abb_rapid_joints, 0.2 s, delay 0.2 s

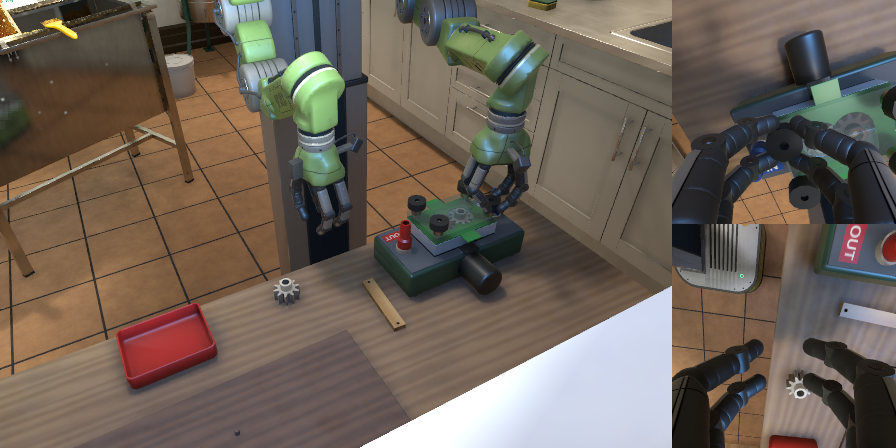R joints 4 -33 64 86 106 164 92, 395 -220 979, 0 0 -100, 98 18 0, 34, tips 18 -25 147, 18 25 146, -18 25 146, -18 -25 147. L joints -17 -7 86 22 44 -126 132, 521 59 995, 0 0 -100, -34 -94 0, 8, tips 18 12 145, 18 -12 146, -18 -12 145, -18 12 145. Torso joints 800. Base. Camera 1086 -518 1548, -71 34 -61, 45 89 -3
T_ROB_R: MoveAbsJ [4.0,-32.7,64.4,86.2,105.6,163.9,91.6], vmax, fine, tool0;
T_ROB_R: g_MoveTo 34.4;
T_ROB_R: Set_thumb [18.4,-25.4,146.5];
T_ROB_R: Set_index [18.4,24.9,146.3];
T_ROB_R: Set_middle [-18.4,25.3,146.3];
T_ROB_R: Set_ring [-18.4,-25.3,146.6];
T_ROB_L: MoveAbsJ [-17.5,-6.7,86.2,21.7,44.2,-125.7,132.0], vmax, fine, tool0;
T_ROB_L: g_MoveTo 8.0;
T_ROB_L: Set_thumb [18.4,11.9,145.2];
T_ROB_L: Set_index [18.4,-12.0,145.7];
T_ROB_L: Set_middle [-18.4,-11.6,145.0];
T_ROB_L: Set_ring [-18.4,12.1,145.1];
Set_torso [799.8];
Set_base [0.0,0.0,0.0];

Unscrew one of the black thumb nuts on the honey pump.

T_ROB_R: MoveAbsJ [3.9,-32.6,64.2,86.2,105.7,163.8,91.7], vmax, fine, tool0;
T_ROB_R: g_MoveTo 34.9;
T_ROB_R: Set_thumb [18.4,-24.8,146.5];
T_ROB_R: Set_index [18.4,24.8,146.3];
T_ROB_R: Set_middle [-18.4,25.7,146.4];
T_ROB_R: Set_ring [-18.4,-24.7,145.8];
T_ROB_L: MoveAbsJ [-17.6,-6.5,88.4,18.0,43.2,-124.1,155.4], vmax, fine, tool0;
T_ROB_L: g_MoveTo 11.0;
T_ROB_L: Set_thumb [18.5,14.3,145.3];
T_ROB_L: Set_index [18.4,-13.0,145.7];
T_ROB_L: Set_middle [-18.4,-12.7,145.1];
T_ROB_L: Set_ring [-18.4,14.4,145.3];
Set_base [0.0,-0.1,0.0];
